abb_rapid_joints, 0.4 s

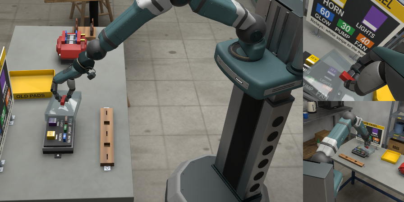R joints 15 56 78 6 14, 757 -163 133, 12 12 -99, 90 -44 5, 9, tips 16 36 124, 21 60 125, 4 59 125. Torso joints 741. Base. Camera 1096 1080 1206, -39 -66 -64, -89 45 7
MoveAbsJ [15.0,55.5,77.7,5.8,13.7], vmax, fine, tool0;
g_MoveTo 8.9;
Set_thumb [15.8,35.6,123.6];
Set_index [21.0,59.7,124.6];
Set_middle [4.3,59.2,124.7];
Set_torso [741.1];
Set_base [0.0,0.0,0.0];

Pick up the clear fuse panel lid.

MoveAbsJ [9.4,60.6,69.8,7.9,13.8], vmax, fine, tool0;
g_MoveTo 0.0;
Set_thumb [16.7,50.5,118.5];
Set_index [20.7,49.5,120.6];
Set_middle [4.4,55.7,123.4];
Set_base [0.1,0.0,0.0];
